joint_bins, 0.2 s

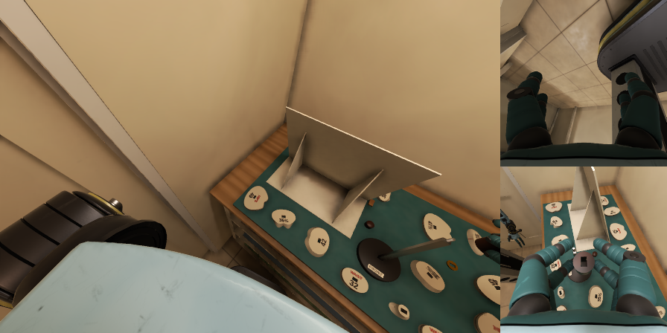R joints 0 41 44 119 101 -111 47, 369 -344 1160, 36 70 -62, 89 -45 1, 26, tips 19 -21 131, 19 21 131, -19 22 131, -19 -22 131. L joints -7 20 -86 24 -82 20 -60, -79 289 504, -42 -12 -90, 62 -76 -19, 112, tips 19 66 131, 19 -66 131, -19 -66 131, -19 66 131. Torso joints 782. Base. Head 25 53. Camera 118 30 1474, 54 25 -80, 42 -91 0

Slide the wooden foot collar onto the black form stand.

120 142 121 121 144 133 114 61 128 128 128 128 128 128 128 128 128 128 128 128 127 125 132 122 131 129 121 255 128 128 128 128 128 128 128 128 128 128 128 128 129 128 128 128 128 128
